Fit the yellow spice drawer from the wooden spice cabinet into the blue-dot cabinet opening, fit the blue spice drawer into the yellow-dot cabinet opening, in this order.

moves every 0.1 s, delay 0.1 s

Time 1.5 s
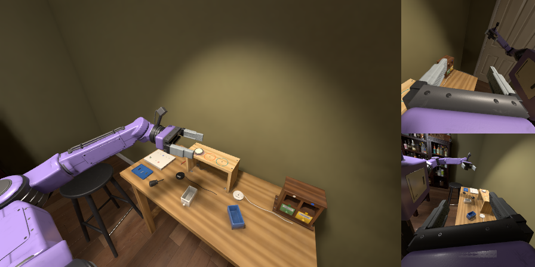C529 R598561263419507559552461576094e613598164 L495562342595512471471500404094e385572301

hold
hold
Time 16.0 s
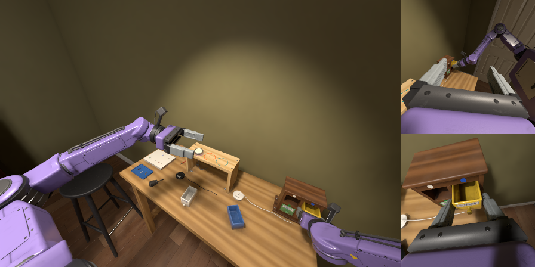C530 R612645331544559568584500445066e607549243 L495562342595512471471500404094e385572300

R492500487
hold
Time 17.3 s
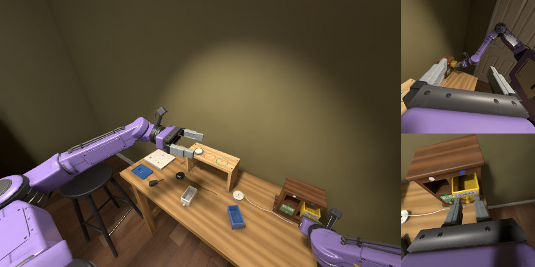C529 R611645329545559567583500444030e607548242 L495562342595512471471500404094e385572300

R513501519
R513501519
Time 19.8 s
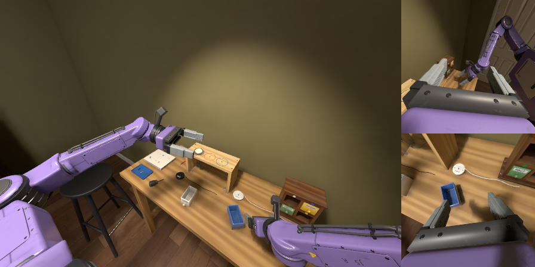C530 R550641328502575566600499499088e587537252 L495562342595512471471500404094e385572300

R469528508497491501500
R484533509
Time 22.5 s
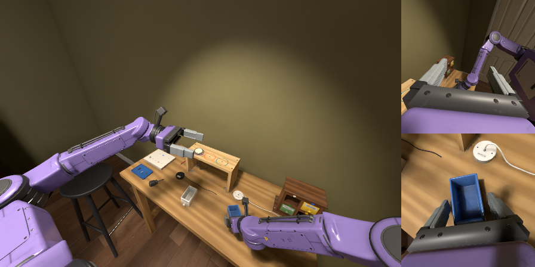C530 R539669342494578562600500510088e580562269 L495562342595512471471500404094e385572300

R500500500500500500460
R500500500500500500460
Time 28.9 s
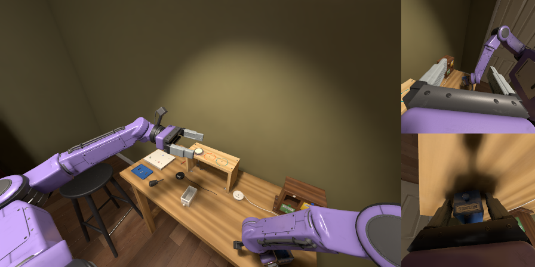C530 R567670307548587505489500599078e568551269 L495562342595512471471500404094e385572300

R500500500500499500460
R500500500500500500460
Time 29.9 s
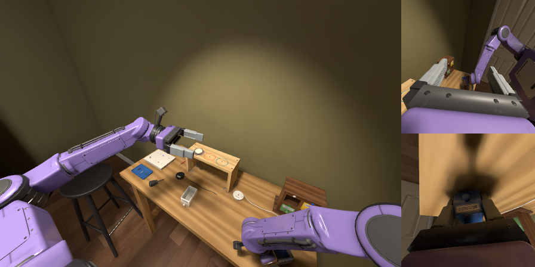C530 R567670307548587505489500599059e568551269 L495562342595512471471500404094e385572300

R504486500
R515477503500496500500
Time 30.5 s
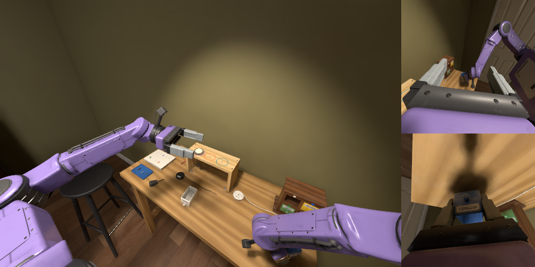C530 R576662309546588513473500596059e577544263 L495562342595512471471500404094e385572300

R537496504500467500500e538492476
R536497503500466500500e539495474
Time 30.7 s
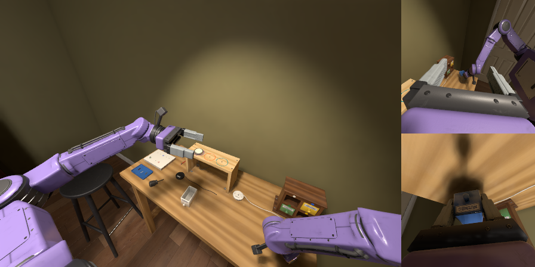C530 R582661310543588521456500590059e582542259 L495562342595512471471500404094e385572300

R535498503501467499500e540498473
R536499505502468498500
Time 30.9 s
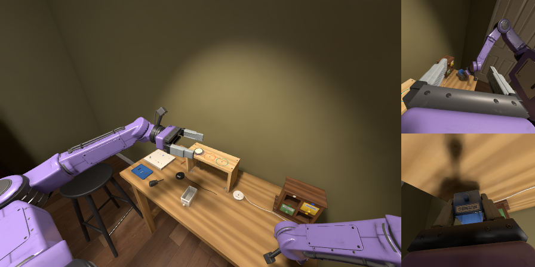C530 R588661310539588529440500580059e589542255 L495562342595512471471500404094e385572300

R536500509504472496500
R533503516506481494500
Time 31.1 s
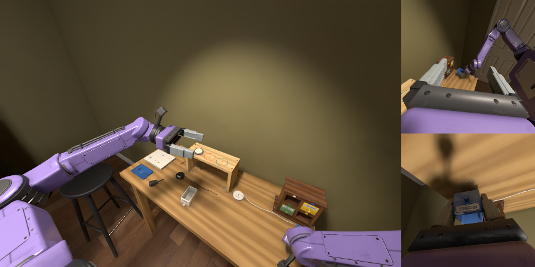C530 R594661312534587536428500569059e595542251 L495562342595512471471500404094e385572300

R528506522508492493500
R522508523507499494500
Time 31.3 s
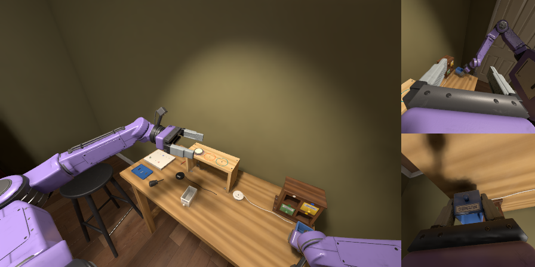C529 R599662315534584542423500563059e598545250 L495562342595512471471500404094e384572300

R516508521505501496500
R512507517
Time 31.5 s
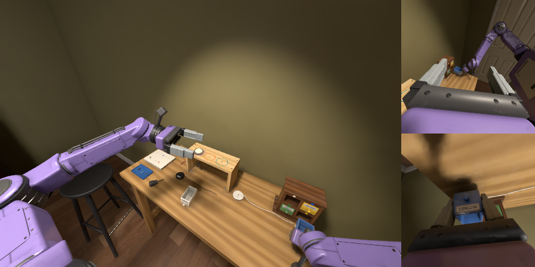C530 R602663318537582544423500564059e599548251 L495562342595512471471500404094e385572300

R509505513
R505503508
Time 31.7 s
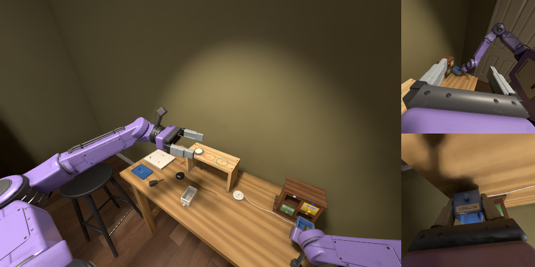C530 R604664320537581545423500564059e599550252 L495562342595512471471500404094e385572300

hold
hold
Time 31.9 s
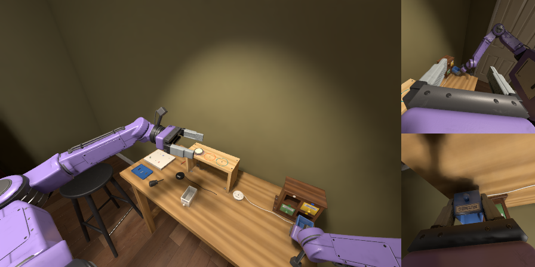C530 R604665321537581545423500564059e599550253 L495562342595512471471500404094e385572300

hold
R500499500
hold
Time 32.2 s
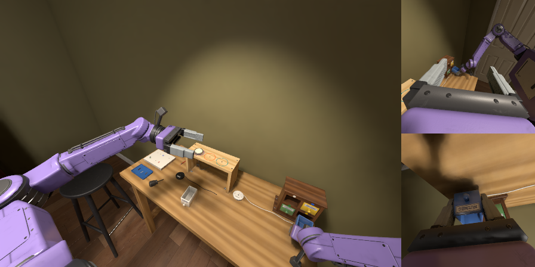C530 R604665322537581545423500564059e599550253 L495562342595512471471500404094e385572300

hold
R502499502
R503499504
R504500506
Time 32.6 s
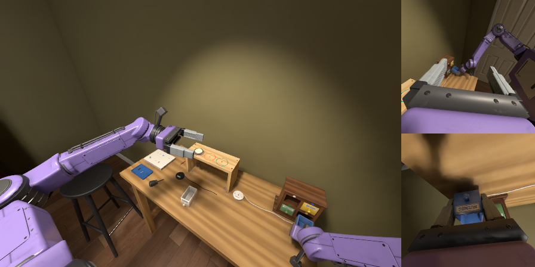C530 R604665322537581545423500564059e599550253 L495562342595512471471500404094e385572300

R503500506
R502501507
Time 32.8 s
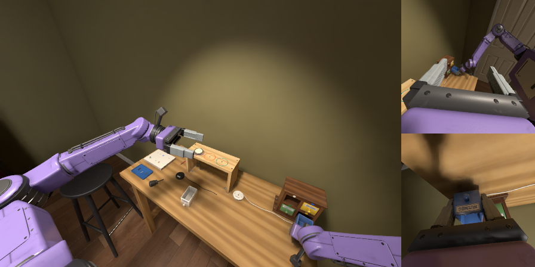C530 R605665323537581545423500564059e598551253 L495562342595512471471500404094e385572300

R500502507
R501502507500499501500
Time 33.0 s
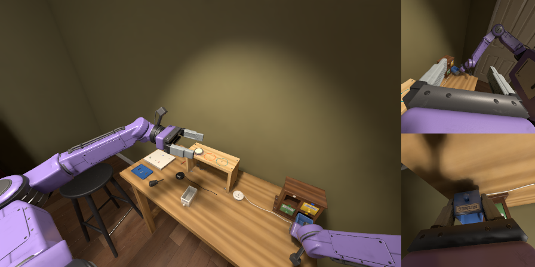C530 R605665324537581545423500564059e598551254 L495562342595512471471500404094e385572300

R504499506498497502500
R507497506496494503500
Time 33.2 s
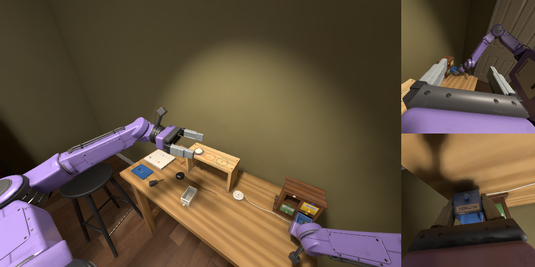C529 R606665325537581545423500564059e598552254 L495562342595512471471500404094e385572300

R509495506494492504500
R508496506
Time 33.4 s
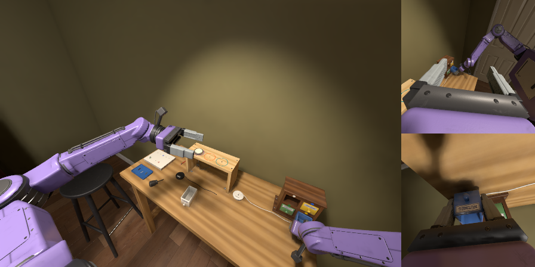C529 R607665326533584544420500560059e597550255 L495562342595512471471500404094e385572300

R505497504
hold
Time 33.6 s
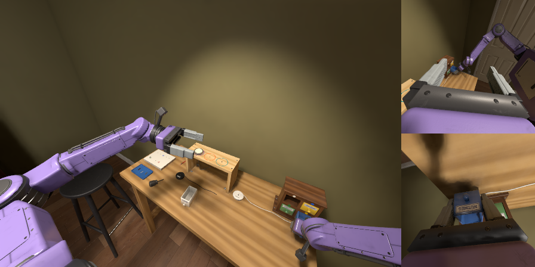C530 R608664327531585543419500558059e597550254 L495562342595512471471500404094e385572300

hold
hold
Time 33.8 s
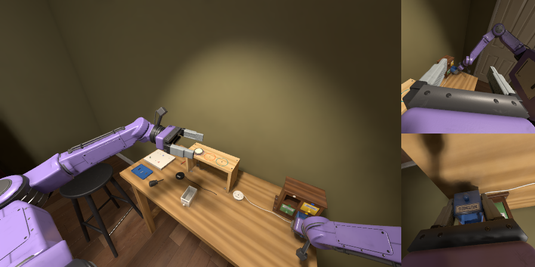C530 R608664327531585543419500558059e596549254 L495562342595512471471500404094e385572300

R505497504498497501500
R510496509496495503500
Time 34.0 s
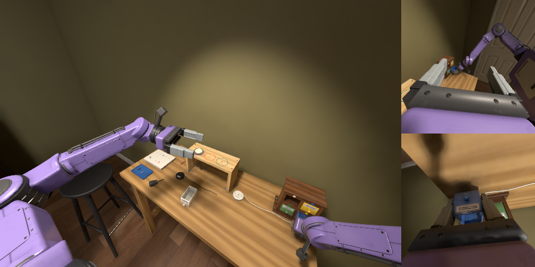C530 R608664327530585542418500558059e596549254 L495562342595512471471500404094e385572300

R514495515
R514496518
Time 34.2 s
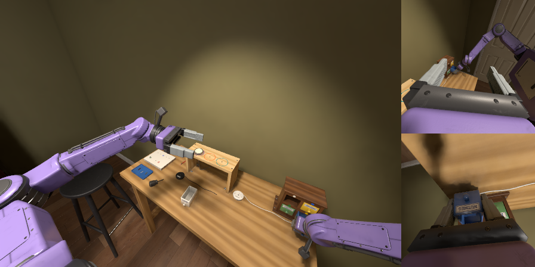C530 R611664329527587541417500555059e595549255 L495562342595512471471500404094e385572300

R512498517
R510500514500499500510
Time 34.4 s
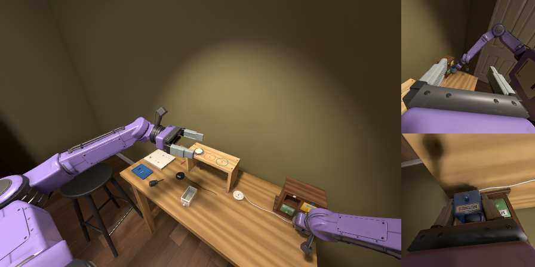C530 R613663332527587541416500555059e596551256 L495562342595512471471500404094e385572300

R506500508500500500507
R503500504
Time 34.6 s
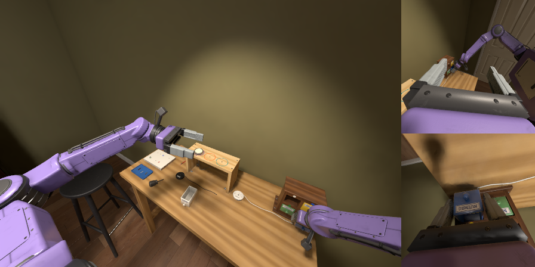C530 R614663334526587541416500554067e596552256 L495562342595512471471500404094e385572300

hold
R499500499501500499500
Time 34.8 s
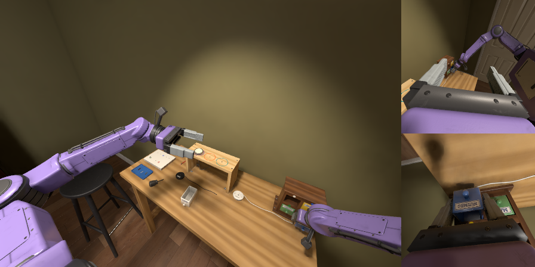C530 R614663334527587540416500555066e596552256 L495562342595512471471500404094e385572300

R493500490503500498500e491491502
R486501479506501496500e497488495
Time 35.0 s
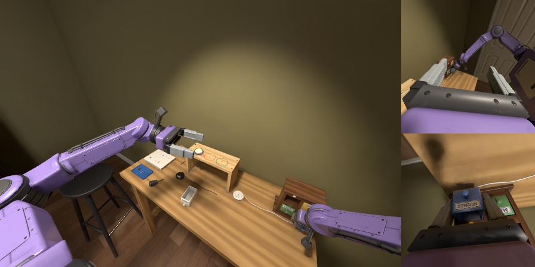C530 R614663333527587541416500555066e595552256 L495562342595512471471500404094e385572300

R483501475507501496500e506490489
R485501478507501496500e514497487
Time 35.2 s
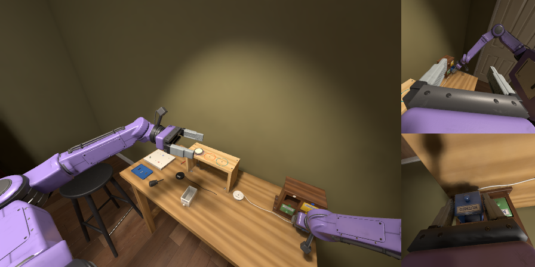C530 R611663329530585544417501555066e596549255 L495562342595512471471500404094e385572300

R490500487e512500490
R495500494503500499500e508501494
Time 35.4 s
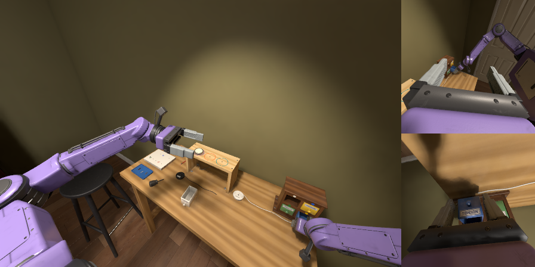C529 R609664326532583547417500556066e598549253 L495562342595512471471500404094e385572300

R497500498e503500497
hold
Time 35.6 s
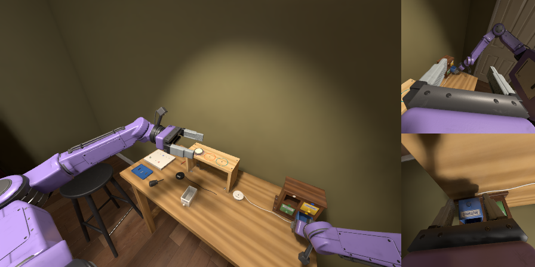C530 R609664326532582548417500555066e598549252 L495562342595512471471500404094e385572300

hold
R500500499500500500464
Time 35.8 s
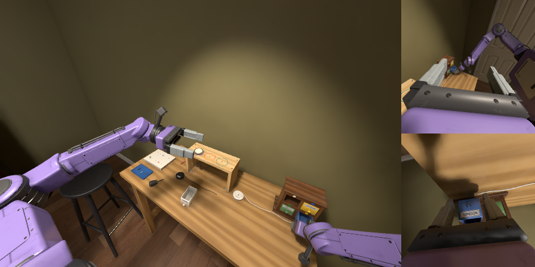C530 R609664326532582548417500555066e599549252 L495562342595512471471500404094e385572300

hold
hold
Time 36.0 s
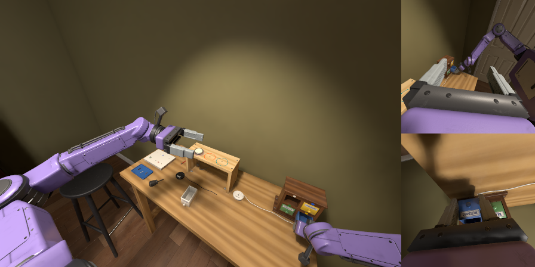C530 R609664326532582548417500555030e599549252 L495562342595512471471500404094e385572300

R500500500
hold
R502500503
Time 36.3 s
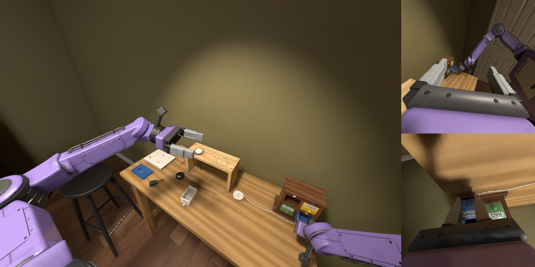C530 R609664326532582548417500555030e599549252 L495562342595512471471500404094e385572300

R505500508
R509500513
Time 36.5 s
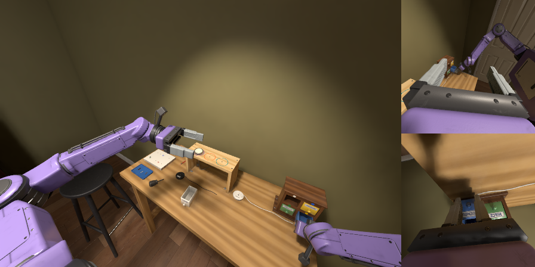C530 R609664326531582548417500555030e598550253 L495562342595512471471500404094e385572300

R512500517
R513500519
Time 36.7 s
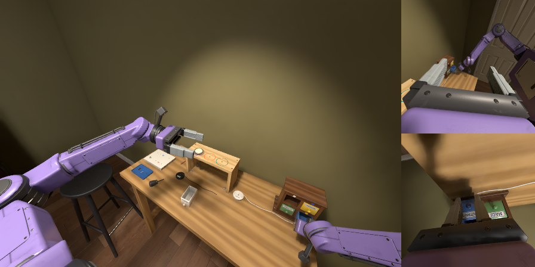C529 R610664328532582548417500555030e597550254 L495562342595512471471500404094e385572300

R513500520
R512499518
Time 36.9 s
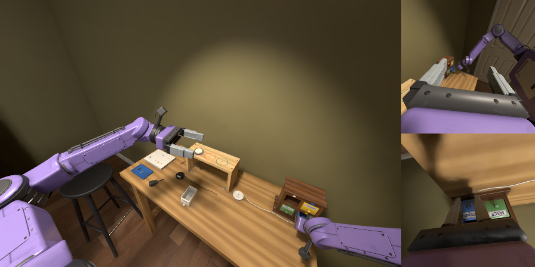C530 R612664330531582548417500555030e597551255 L495562342595512471471500404094e385572300

R510499515
R507500510
